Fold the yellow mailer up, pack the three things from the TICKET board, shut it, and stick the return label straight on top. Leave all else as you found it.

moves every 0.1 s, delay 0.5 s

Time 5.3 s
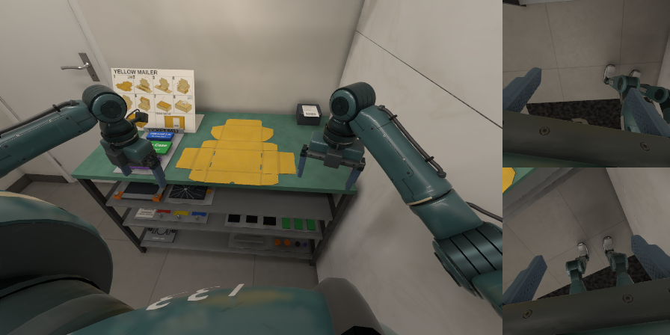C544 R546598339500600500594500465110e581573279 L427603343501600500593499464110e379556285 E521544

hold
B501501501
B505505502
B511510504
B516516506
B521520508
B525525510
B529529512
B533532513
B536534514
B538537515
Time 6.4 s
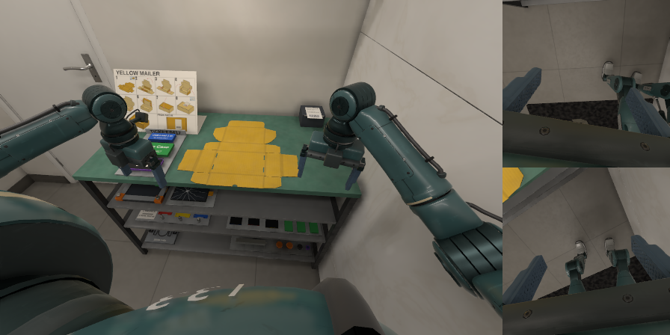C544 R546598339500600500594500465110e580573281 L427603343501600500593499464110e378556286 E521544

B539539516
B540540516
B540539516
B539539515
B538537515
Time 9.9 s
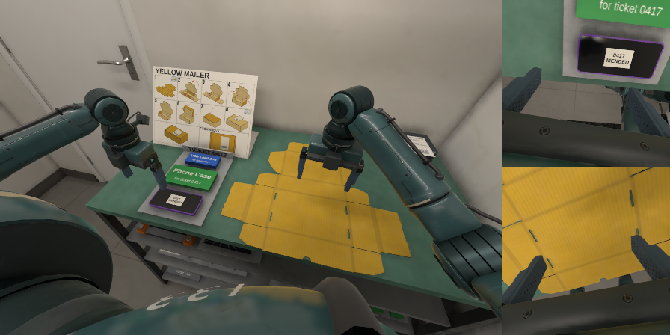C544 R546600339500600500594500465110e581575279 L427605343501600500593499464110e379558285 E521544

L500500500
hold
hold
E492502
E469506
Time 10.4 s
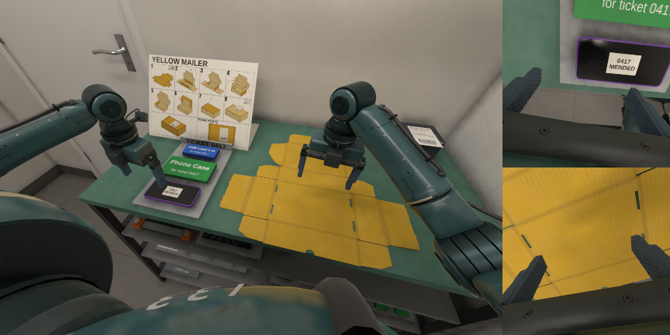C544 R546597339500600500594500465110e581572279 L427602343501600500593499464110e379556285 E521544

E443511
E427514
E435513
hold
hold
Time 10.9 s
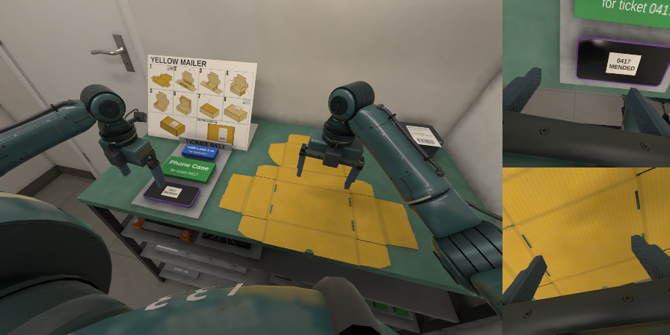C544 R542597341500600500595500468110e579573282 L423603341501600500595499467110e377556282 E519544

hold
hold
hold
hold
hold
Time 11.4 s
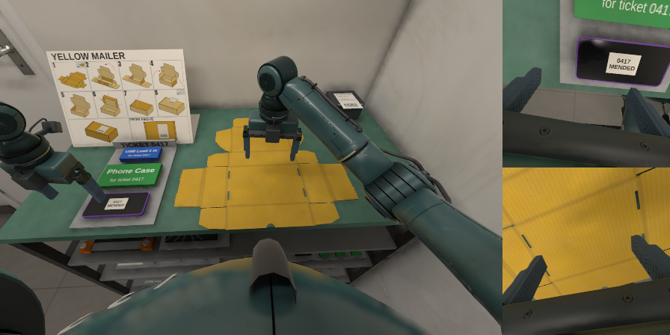C547 R509596349500600500600500495110e561571302 L395601316501600501600499495110e368555246 E503547

Re503497501
Re509490504
Re513483506
Re514481506
Re513479506
Re510483505
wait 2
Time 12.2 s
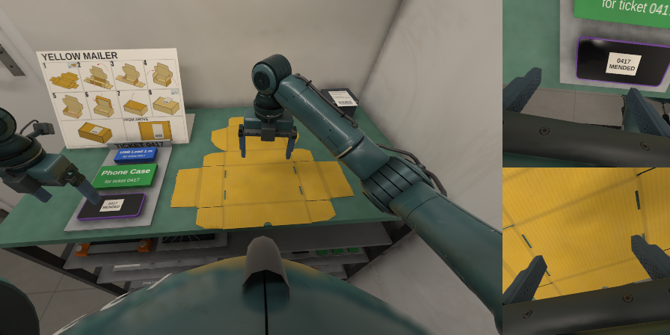C547 R508596349500600501600500496110e564568304 L394601315501600501600499496110e367555245 E503547

hold
hold
R504503504501499500484e504497500 L509500508501499500488e503507510
R508506508502499500500e509495500 L519500516e508520521
R512508511502499500474e511494500 L526500522502498500477e512524529
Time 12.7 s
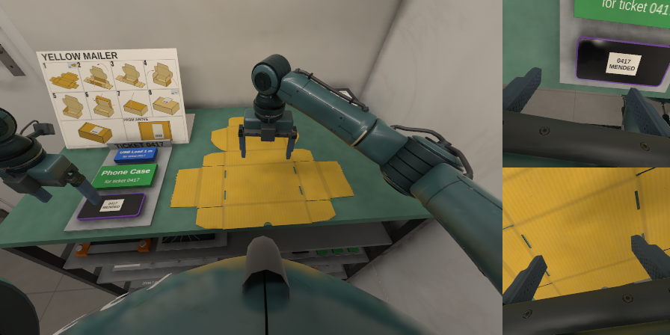C547 R508596349500600501600500496110e568561306 L394602315501600501600499496110e367555245 E503547

R513509512502498500500 L533501527502498500500e514520535
R514510513503497500476 L538501532503497500480e517514541
R515511514504498500500 L542500536504497500500e521512545
R515512515504498500477 L543500537504498500479e524510545
R514511515503498500500 L543499536503498500500e525505543
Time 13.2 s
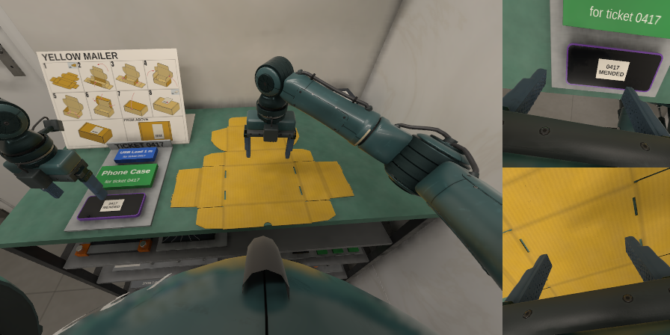C547 R511598352500600503600500497087e570560306 L401601321501600502600499497089e370561252 E503547

R515511515503497500477 L543500536503498500479e528503542
R515511514503497501500 L543500536504498500500
R515511514504498501477 L544500537504498500480
R515510515504498500500 L543500537504498500500
R515511515504498500478 L541503535504497500479
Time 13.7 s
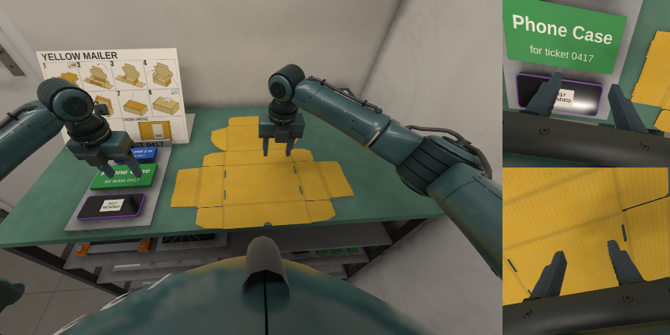C547 R518604359500600508600500501047e574561305 L423601339500600507600500501054e381567275 E503547

R514511514503498500500 L536511530504497499500
R514510513503498500500 L529520524503498499483
R508505508 L516529514503498500500
R503502503 L507530506
L501520501502499500500
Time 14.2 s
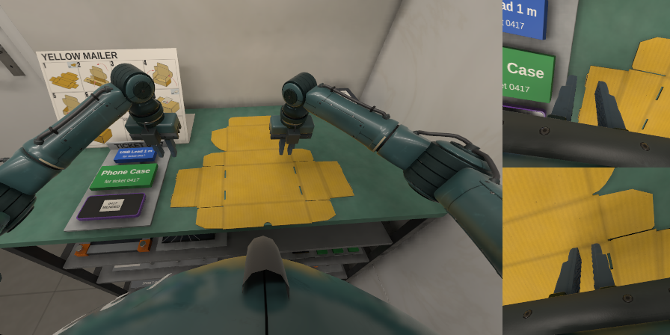C547 R526609367499599514600500506007e578562303 L445601357499599513600501505017e400569294 E503547

L500507501
hold
hold
R499508502 L504511502
R499517504 L509521505
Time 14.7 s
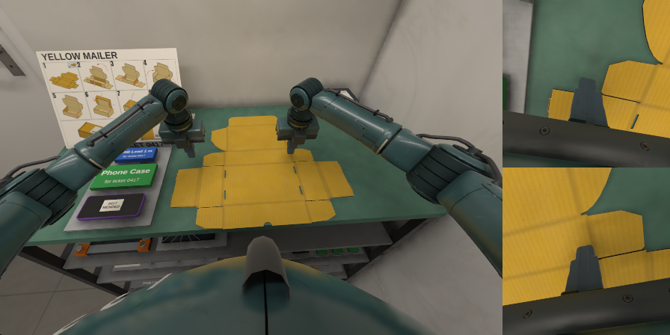C547 R530612371499599517600500508000e579563303 L454613364498599517600500508000e408574297 E503547

R499520502 L510519504
R500515499 L508509502
R500509498 L507502501
L509502501
L507501501
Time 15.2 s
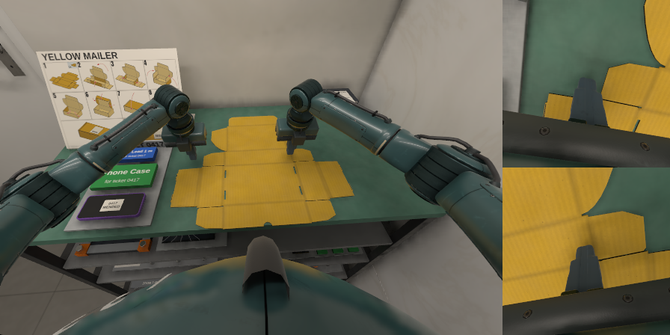C547 R530615371499599517600500508000e578564303 L456618365498598517600500508000e410576297 E503547

hold
hold
L504496501
L506491501
L509483501
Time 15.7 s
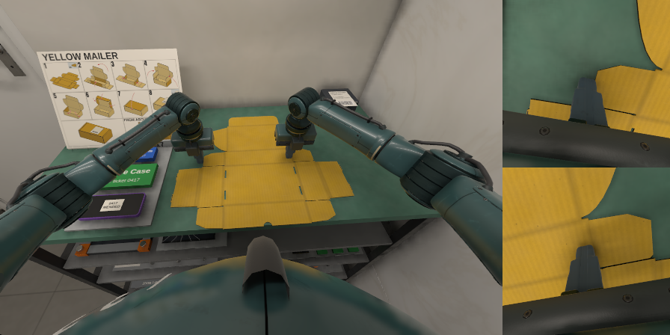C547 R530618372499598518600500508000e577566303 L459620366498598518600501508000e413577298 E503547

L512479501
L515478501e505490508
L518480501
L521484501
L524488502
L530497502
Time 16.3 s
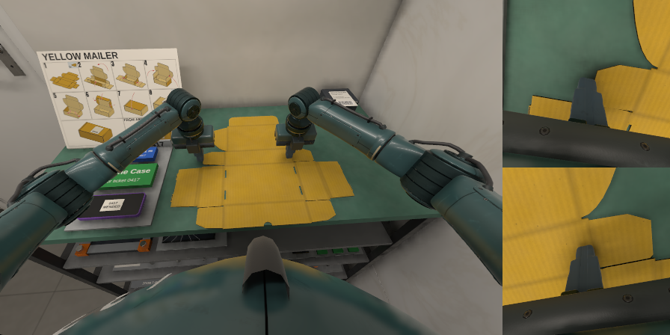C547 R530618372499598518600500508000e577565303 L460615366497598517600501509000e414575300 E503547

L533504503
L531506503
L528508503
L525512503
L522516503
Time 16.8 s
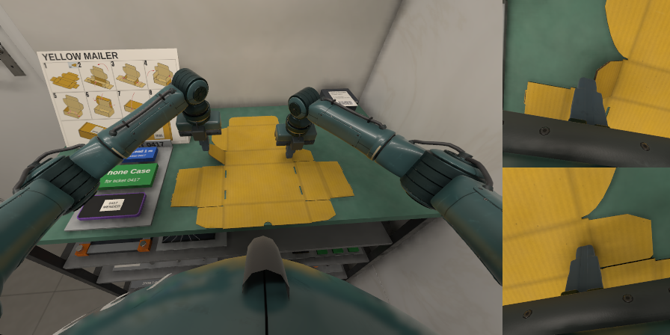C547 R530618372499598518600500508000e577565303 L469606367498598517600501508000e420571305 E503547

L517521502
L513523502
L507516501
hold
hold
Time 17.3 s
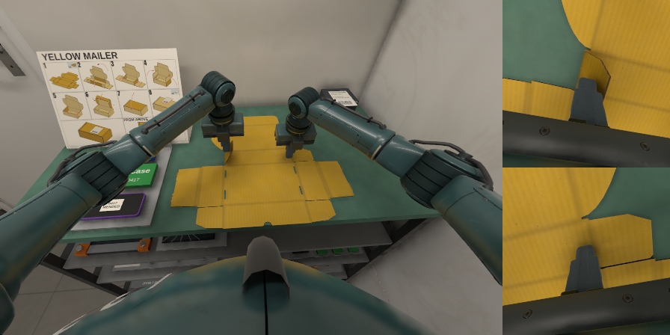C547 R530618372499598518600500508000e577565303 L483610368498598517600500508000e432572307 E503547

hold
Le497496501
Le494489504
Le491483507
Le490479508
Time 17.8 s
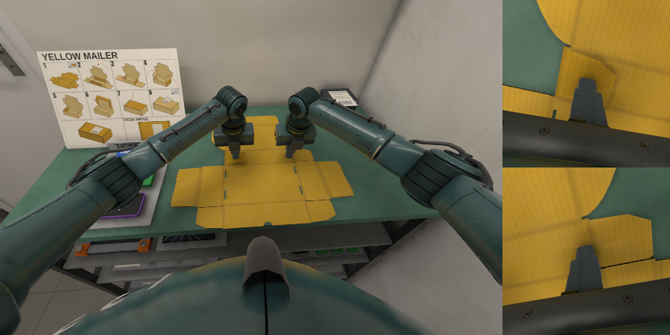C547 R530618372499598518600500508000e577565303 L488617368498598518600500508000e435574306 E503547

Le491477508
L500501500e492476507
L500502500499500499500e494476507
Le495476506
Le498476506
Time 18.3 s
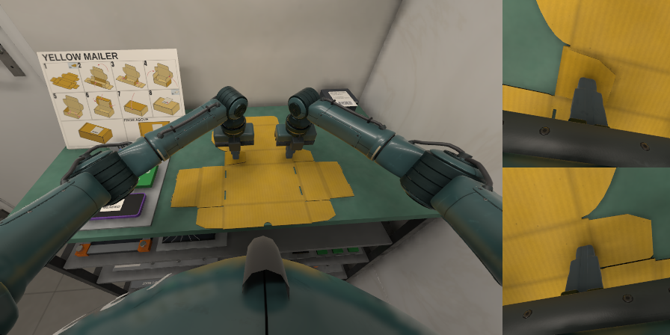C547 R530618372499598518600500508000e577565303 L488617368498598518600500508000e432568309 E503547

Le500479505
hold
hold
L500501500
hold
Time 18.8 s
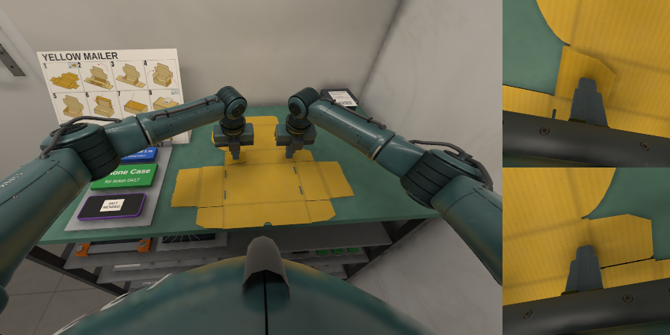C547 R530618372499598518600500508000e577565303 L488617368499598517600500508000e429555312 E503547

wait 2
L500499478
R499506498 L497496457
R500497494498500500500 L487496452498500500500e465496491
R500489487497500500500 L476497458496499500500
R501486475496500500500 L469497459494499500500
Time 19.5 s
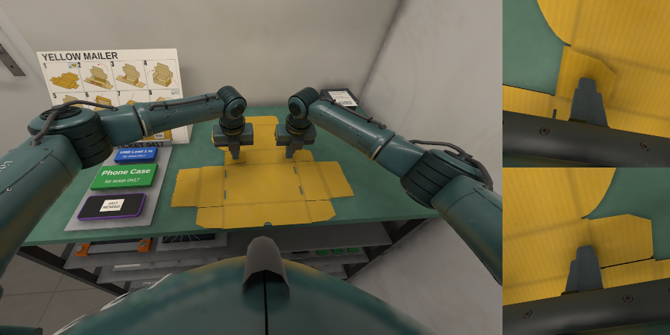C547 R530618372499598518600500508000e577565303 L488617368499598518600500508000e429552313 E503547

R502491461496500500500 L466497456494500500500
R503497452495500500500e528505487 L467498455494500500500
R504499448495500499500 L467499453494500500500
R503500447495500499500 L469502452494500500500e465497476
R503500446495500500500 L472505453495500500500e469497476
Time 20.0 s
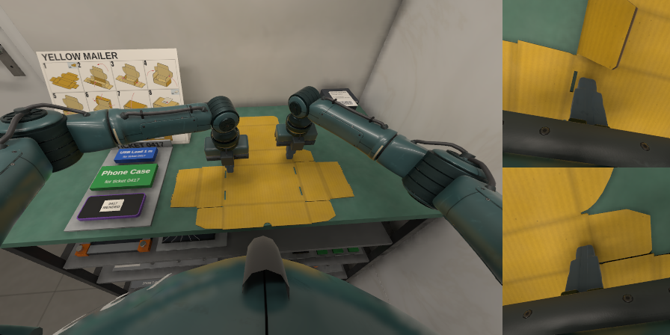C547 R530615368499599515600500508000e580565301 L481616349499599515600499508000e411552307 E503547

R503500447495500500500 L481511460495500500500
R503502449495500500500 L489515470495500500500
R504507456495500499500 L497513484
R504513465495500499500 L502507495
R503516479 L504503500
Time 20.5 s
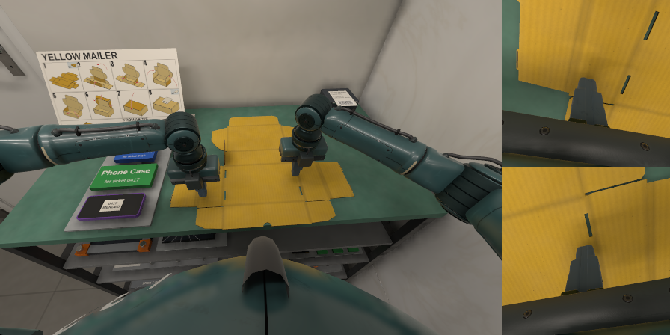C547 R531614343499600508600500508000e594569294 L465615325500600505600500508000e392551295 E503547

R501515492
R501509498 L507503500
L509503501
L510503501
hold
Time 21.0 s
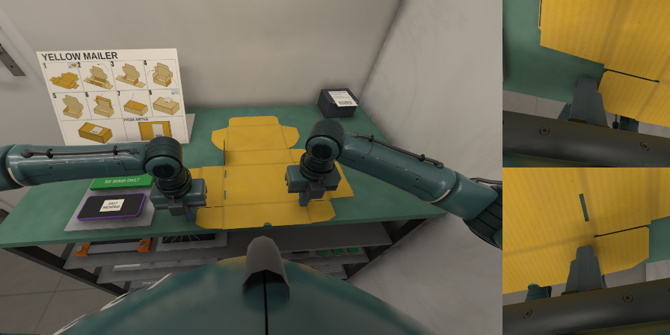C547 R533617321500600501600500508000e601573287 L461620315500600501600500508000e390553292 E503547

hold
hold
L505497501
L506491501
L508483502
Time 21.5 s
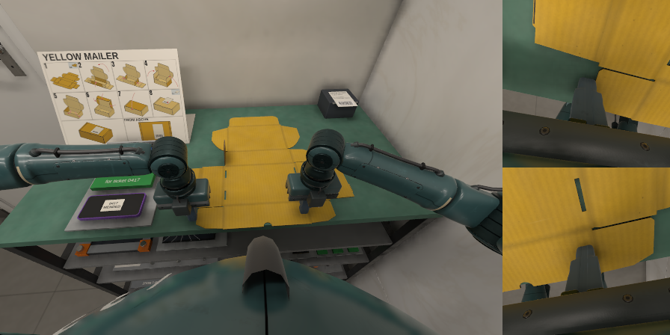C547 R534619321500600501600500508000e601573287 L463620315499600501600501508000e392553294 E503547

L511479502
L515478503
L518480503
R499507499499500501500 L521483503
L524488503
L529496504
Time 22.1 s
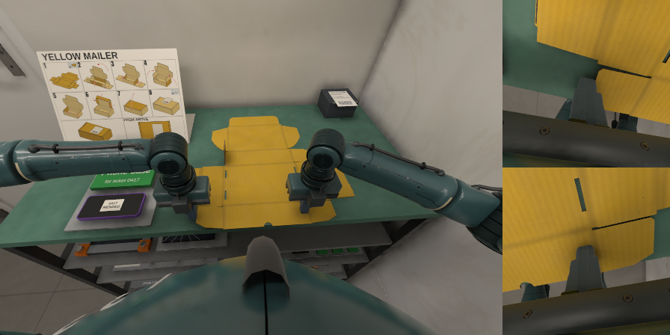C547 R534619320501600501600499508000e601573287 L464616315499600500600501508000e392551295 E503547

L533504504e528501518
L531506504
L529508503
L525512503
L522516503
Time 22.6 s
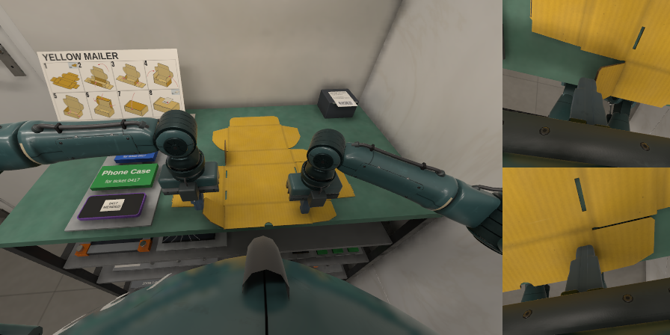C547 R534619321500600501600500507000e601573287 L472606316499600500600501508000e400549301 E503547

L517520502500500500500
L512522501
L506515501
L502506501
hold
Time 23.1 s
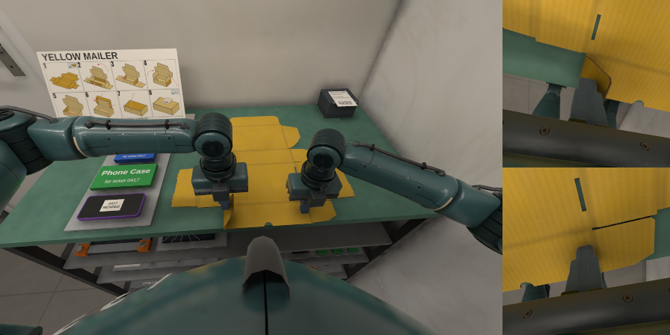C547 R534619320500600501600500507000e601573287 L487611317500600500600500508000e412552308 E503547

hold
hold
L497497523
R499505500 L494495544
R501497506500500500500 L494495553502500500500
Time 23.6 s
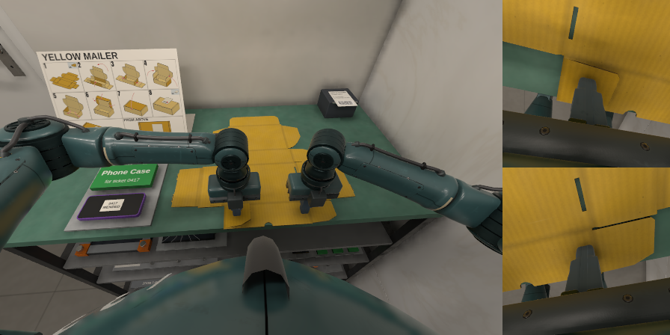C547 R534619320500600501600500507000e601573287 L492618317500600500600500508000e416555308 E503547

R505488514502500500500 L496497549504500500500e507492504
R512486531504500501500 L497498550507500500500e510492505
R519491544505500501500 L497498553507500500500e512493505
R523497552505500500500 L496499555507500500500
R523500554505500500500 L496500554507500500500
R523500554505500500500e494489510 L496505547507500501500
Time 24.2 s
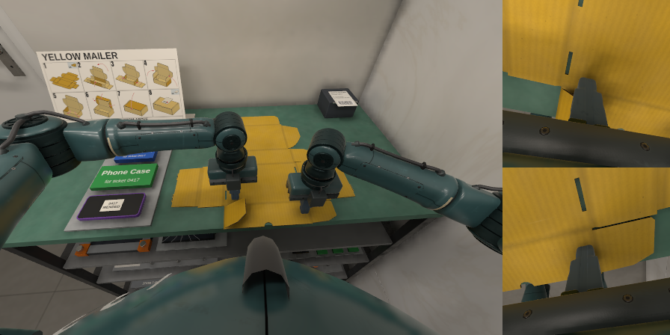C547 R534618322500600501600500507000e601572287 L490616333500600501600500508000e418553309 E503547

R523501553505500501500 L496510538506500501500
R523502553505500501500 L498514521504500500500
R521504552504500500500 L499514506
R515508544504500500500 L500510499
R509513534504500500500
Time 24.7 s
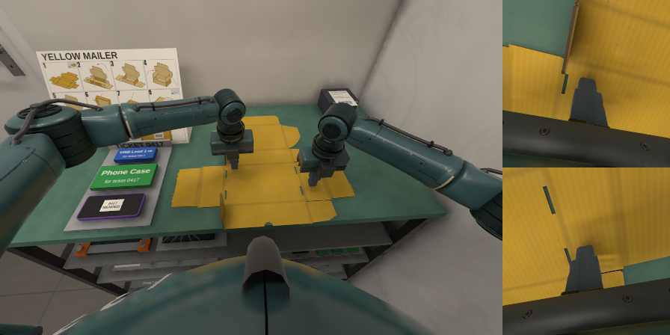C547 R544614345500600508600500507000e600567291 L487615361499599513600500508000e426551312 E503547

R502513519
R496508507
R491504501501500500500
R489503500
hold
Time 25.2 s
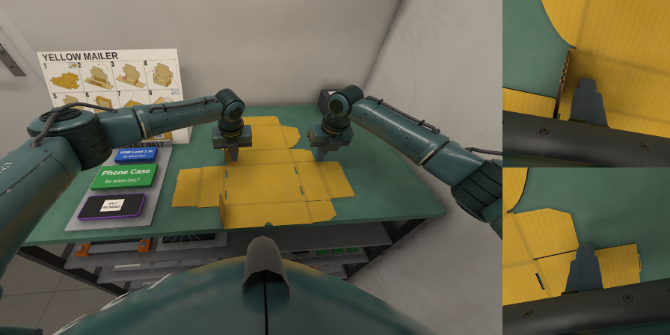C547 R554617370498599515600500507000e592565297 L487619369499598518600499508000e428553312 E503547

R494503500
hold
hold
R494498501
R494491502
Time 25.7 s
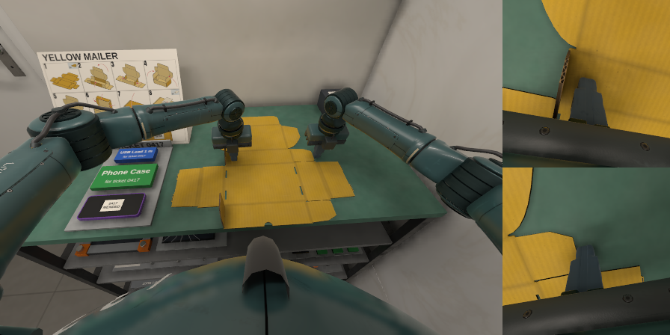C547 R553619373500598517600499507000e590565298 L487619369499598518600500508000e428553312 E503547

R491483502
R488480500
R484479500
R481481499
R477484499
R475488499e490493507
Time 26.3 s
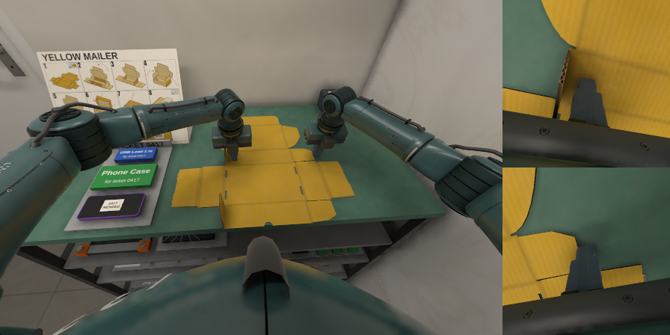C547 R552616374500599517600499507000e590564299 L487619369499598518600500508000e428553312 E503547

R470497499e487496507
R466505498
R468507498
R471509498
R474513499
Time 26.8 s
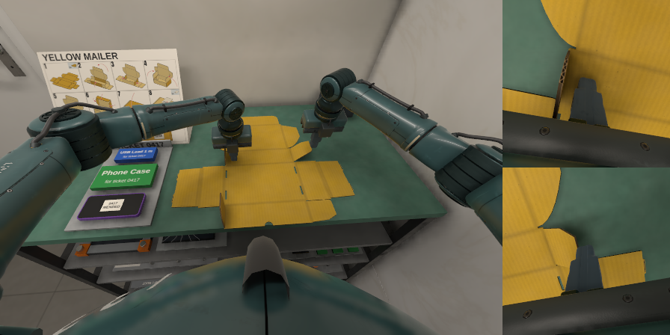C547 R546605373500598518600499507000e587560302 L486619369499598518600500508000e428553313 E503547

R478517499
R483521500
R488522500
R493516500
hold
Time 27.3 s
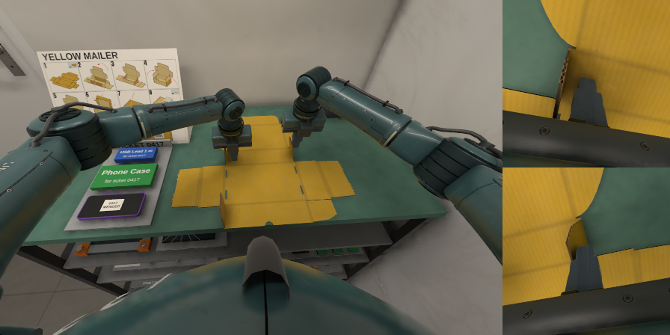C547 R530607372499599517600500507000e578561304 L487619369499598518600500508000e428553312 E503547

hold
hold
R504498479
R509496458 L500506498
R520497454498500500500e544506482 L501498494498500500500
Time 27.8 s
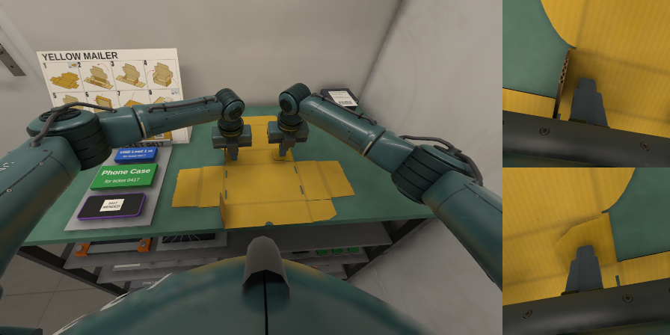C547 R524616371499598517600500507000e573564304 L487619369499598518600500508000e428553312 E503547

R530497462496500500500 L501489487497500500500
R537496464494500499500 L503486474496500500500
R540496461494500499500 L504490461496500500500e484493497
R541498459494500500500 L505497452496500500500
R540499458494500500500 L504499449495500500500
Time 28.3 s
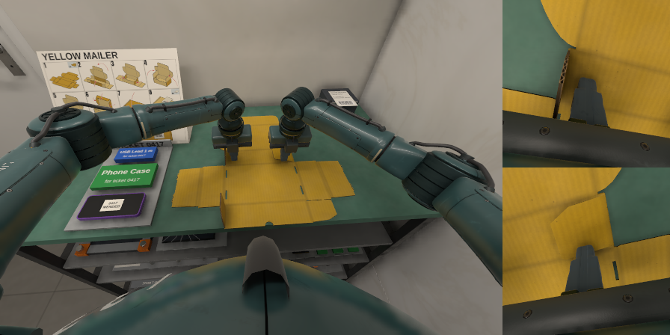C547 R526615361499598518600500507000e585567299 L487619368499598518600500508000e428553312 E503547

R538502457494500499500 L505501447495500500500
R534505458494500499500 L505501448495500500500
R525511463495500500500 L505501447495500500500e491501497
R515515471495500500500 L504501449495500500500
R504513484 L503507456495500500500
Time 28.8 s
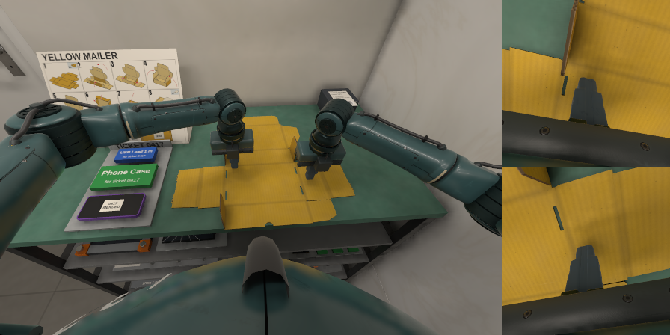C547 R545614341499600509600500507000e606567286 L489615351499599511600500508000e420551310 E503547

R498507495 L501513466496500500500
R497503500 L500516480497500500500
R498501500 L500515491
R495501500 L500509498
R492501500
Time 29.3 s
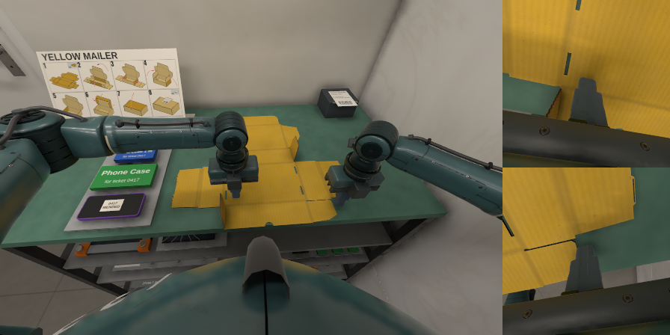C547 R558618323500600500600500507000e617567274 L491615324500600503600500508000e416553309 E503547

hold
hold
R493501500
hold
hold
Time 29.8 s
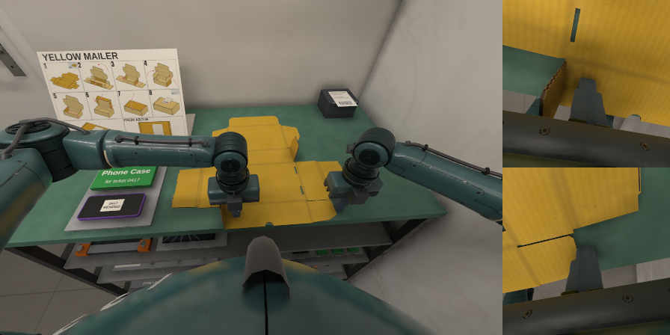C547 R557619323501600500600499507000e616567275 L491619317500600501600500508000e416556308 E503547

R494501500
R495500501
R495496501
R494491501
R491484500
R488480500
R484479500
R481480500
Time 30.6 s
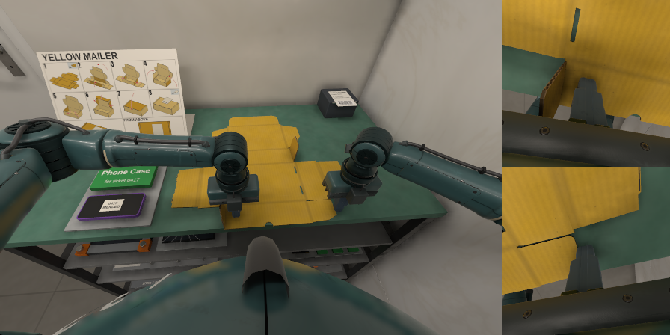C547 R557619323502600500600498507000e615567275 L491619317500600501600500508000e416556308 E503547

R477484499 L501508499
R475488499
R470497499
R468504499e481505517
R469507498
